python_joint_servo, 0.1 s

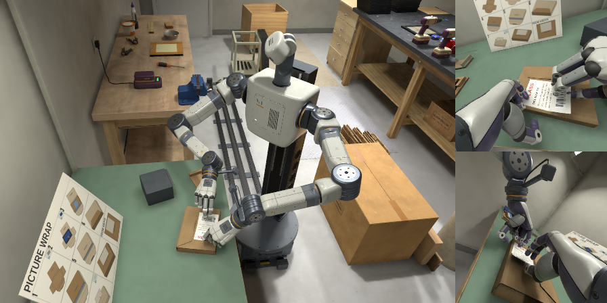R joints 60 24 -78 104 3 -47 65, 601 81 932, 49 33 -81, 67 45 59, 14, tips 15 33 124, 24 63 125, 7 62 125, -10 41 58, -22 40 52. L joints 89 45 -102 86 95 -40 26, 633 155 905, -18 -29 -94, -94 34 7, 30, tips 16 -16 107, 16 -77 107, 6 -44 74, -10 -41 66, -21 -39 60. Torso joints 664. Camera 1162 614 1900, -60 -48 -64, -65 76 4
right.servo_j([1.039, 0.422, -1.353, 1.809, 0.046, -0.813, 1.135])
right.gripper.move(0.014)
right.move_thumb(0.015, 0.033, 0.124)
right.move_index(0.024, 0.063, 0.125)
right.move_middle(0.007, 0.062, 0.125)
right.move_ring(-0.010, 0.041, 0.058)
right.move_little(-0.022, 0.040, 0.052)
left.servo_j([1.560, 0.781, -1.779, 1.494, 1.665, -0.705, 0.446])
left.gripper.move(0.030)
left.move_thumb(0.016, -0.016, 0.107)
left.move_index(0.016, -0.077, 0.107)
left.move_middle(0.006, -0.044, 0.074)
left.move_ring(-0.010, -0.041, 0.066)
left.move_little(-0.021, -0.039, 0.060)
torso.move(0.664)

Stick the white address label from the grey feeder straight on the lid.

right.servo_j([1.097, 0.432, -1.375, 1.834, 0.181, -0.872, 1.087])
right.gripper.move(0.025)
right.move_thumb(0.015, 0.025, 0.124)
right.move_index(0.024, 0.065, 0.125)
right.move_middle(0.007, 0.064, 0.125)
right.move_ring(-0.010, 0.040, 0.062)
right.move_little(-0.022, 0.039, 0.056)
left.servo_j([1.554, 0.774, -1.783, 1.482, 1.671, -0.713, 0.441])
left.gripper.move(0.035)
left.move_thumb(0.016, -0.015, 0.106)
left.move_index(0.013, -0.087, 0.111)
